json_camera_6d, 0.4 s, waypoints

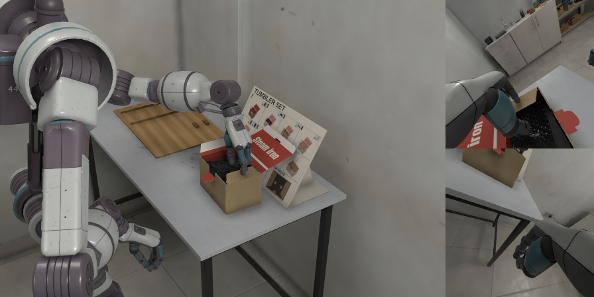R -236 362 1806, 2 86 52, 100 -6 6, 0, tips 19 52 150, 32 64 155, 5 64 154. L 51 57 1926, 1 86 51, -49 -44 75, 31, tips 22 -22 154, 22 -93 154, 9 -54 93. Base. Camera 1926, -1 -86 -52
{"right": {"position": [-0.236, 0.362, 1.806], "rotation": [-0.083, -0.513, 0.855, 0.996, -0.062, 0.059], "gripper": 0.000, "thumb": [0.019, 0.052, 0.150], "index": [0.032, 0.064, 0.155], "middle": [0.005, 0.064, 0.154]}, "left": {"position": [0.051, 0.057, 1.926], "rotation": [-0.870, 0.260, -0.420, -0.494, -0.440, 0.750], "gripper": 0.031, "thumb": [0.022, -0.022, 0.154], "index": [0.022, -0.093, 0.154], "middle": [0.009, -0.054, 0.093]}, "base": [0.000, 0.000, 0.000]}

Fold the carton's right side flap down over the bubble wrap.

{"right": {"position": [-0.235, 0.362, 1.806], "rotation": [-0.083, -0.513, 0.855, 0.996, -0.062, 0.059], "gripper": 0.000, "thumb": [0.023, 0.072, 0.142], "index": [0.030, 0.048, 0.147], "middle": [0.006, 0.056, 0.150]}, "left": {"position": [0.049, 0.073, 1.942], "rotation": [-0.870, 0.259, -0.420, -0.494, -0.442, 0.749], "gripper": 0.031, "thumb": [0.022, -0.022, 0.154], "index": [0.022, -0.093, 0.155], "middle": [0.009, -0.055, 0.093]}, "base": [0.000, 0.000, 0.000]}
